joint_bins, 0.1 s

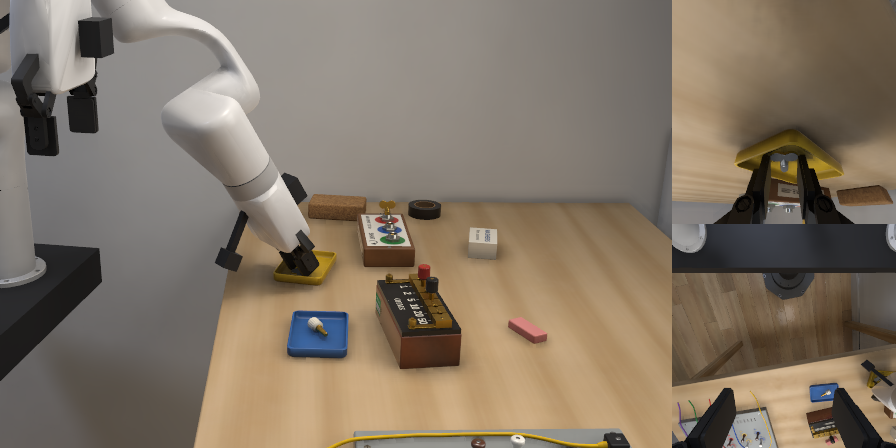R joints 42 -11 2 111 0 81 -136, 362 -37 298, 0 0 -100, 0 100 0, 89. L joints 41 14 -35 136 -52 22 -77, 545 314 34, 35 38 -86, -73 68 0, 27. Camera 777 -885 520, -14 93 -34, 99 15 2

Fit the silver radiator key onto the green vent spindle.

128 128 128 128 128 128 128 255 128 124 128 129 129 131 126 58
